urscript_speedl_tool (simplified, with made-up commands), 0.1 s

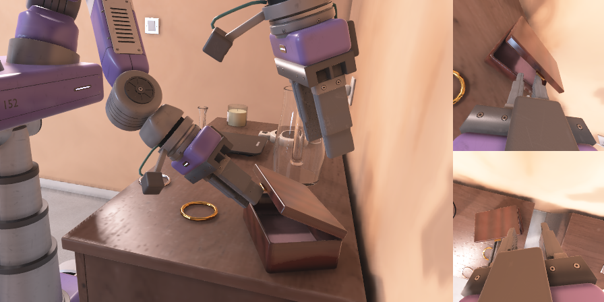R 119 106 381, 35 93 6, 16 1 -99, 48. L 48 241 496, 79 61 -4, 40 -57 -71, 20. Camera 324, 2 32 95, 100 -6 0

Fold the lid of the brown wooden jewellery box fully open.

right: speedl(in_tool([-0.086, 0.101, -0.029, -0.07, -0.09, -0.02]), a=5)
right: rq_move(17)
left: speedl(in_tool([0.079, 0.067, -0.005, 0.00, 0.00, 0.00]), a=5)
left: rq_move(200)
